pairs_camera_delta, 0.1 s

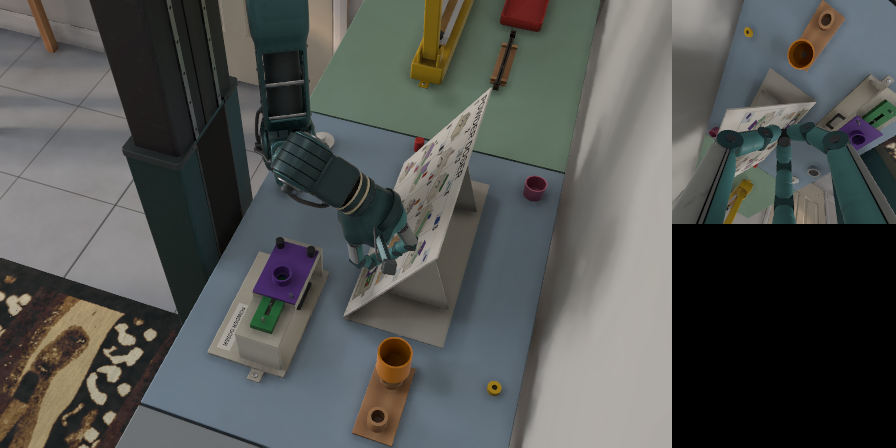R 73 41 1090, 21 48 85, -94 -13 31, 10, tips 0 -13 151, 11 7 151, -12 7 152. Base. Camera 1159, 0 -62 -78

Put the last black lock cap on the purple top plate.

position x=-38 y=+11 z=+16 rotation rx=-0.8 ry=+2.1 rz=+9.0 grip=-10 thumb thumb_x=+0 thumb_y=+10 thumb_z=-6 index index_x=-15 index_y=-8 index_z=-9 middle middle_x=+15 middle_y=-9 middle_z=-9 | base forward=+0 left=+0 turn_left=+0.0
